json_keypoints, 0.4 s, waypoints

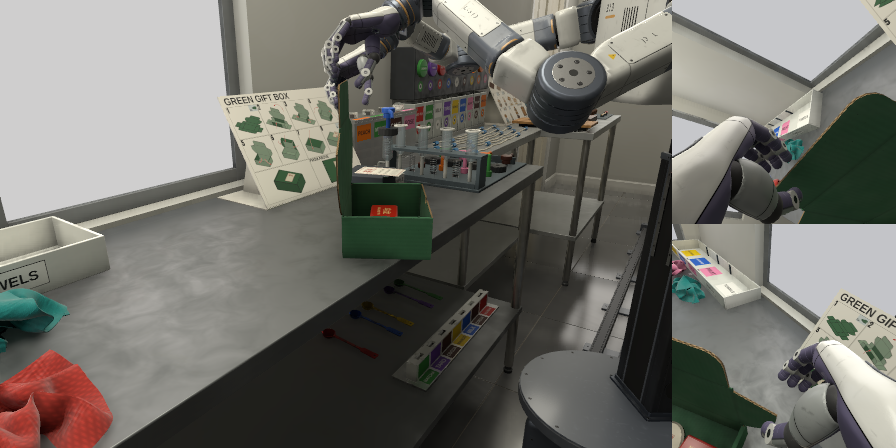R 696 -32 260, 2 47 -88, 100 -9 -2, 50, tips 15 13 125, 21 79 126, 4 78 126, -13 80 122, -27 79 110. L 705 169 314, 26 40 -88, -96 8 -26, 31, tips 15 -24 124, 21 -70 126, 4 -70 125, -12 -71 121, -28 -72 109. Base. Camera 714 1078 348, 2 -94 -33, -100 -1 -2
{"right": {"points": [692.6, -88.5, 365.8, 660.6, -29.2, 260.4, 730.5, -35.3, 259.2], "thumb": [15.2, 13.4, 124.8], "index": [20.7, 78.7, 125.7], "middle": [3.9, 78.4, 126.0], "ring": [-12.8, 79.6, 122.0], "little": [-27.3, 79.1, 110.1]}, "left": {"points": [672.9, 121.0, 419.6, 680.2, 171.2, 307.9, 729.1, 167.3, 320.9], "thumb": [14.5, -24.3, 124.3], "index": [20.6, -70.3, 125.7], "middle": [3.8, -70.0, 125.3], "ring": [-12.4, -70.6, 121.3], "little": [-27.8, -72.0, 109.3]}, "base": [0.0, 0.0, 0.000]}

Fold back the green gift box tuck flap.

{"right": {"points": [692.5, -87.7, 364.4, 665.9, -28.9, 259.0, 725.3, -34.1, 257.9], "thumb": [15.2, 19.3, 123.8], "index": [20.7, 74.1, 124.7], "middle": [3.9, 73.2, 124.9], "ring": [-12.8, 74.6, 122.0], "little": [-27.4, 76.2, 109.3]}, "left": {"points": [680.7, 133.2, 393.6, 688.0, 183.2, 281.9, 737.1, 179.4, 295.0], "thumb": [14.6, -24.1, 124.3], "ring": [-12.4, -70.9, 121.3], "little": [-27.8, -72.2, 109.4]}}
